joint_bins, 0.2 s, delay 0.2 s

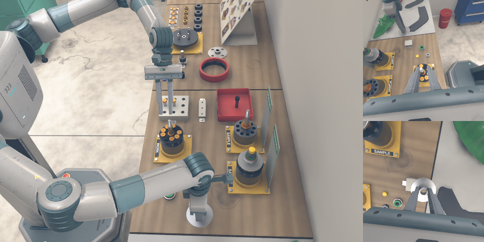R joints 93 35 -103 64 -83 82 -152, 753 -333 101, 0 0 -100, 0 -100 0, 29. L joints 100 32 -98 98 -67 55 -28, 626 3 219, 2 -57 -82, -100 -4 0, 24. Torso joints 728. Base. Camera 783 -798 1094, -8 65 -76, 100 5 -6

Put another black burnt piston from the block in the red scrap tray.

128 128 128 128 128 128 128 1 141 120 108 138 83 119 213 48 127 128 128 128
